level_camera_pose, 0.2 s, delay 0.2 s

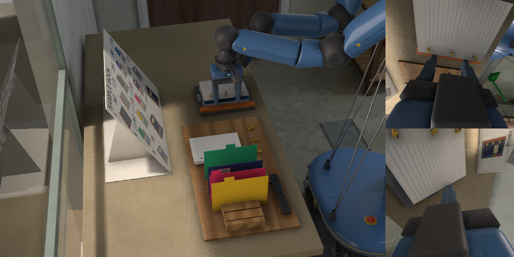R 42 1048 1531, -63 77 -13, -76 -64 -11, 0. L 60 1050 1401, 0 100 2, 99 -1 14, 60. Base. Camera 1109, -3 64 77, 100 5 0
R510762633437577487424436489000 L515763600500600502599499514060 B500500500

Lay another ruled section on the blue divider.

R511765632437577486424436489000 L515766601500600503599500513060
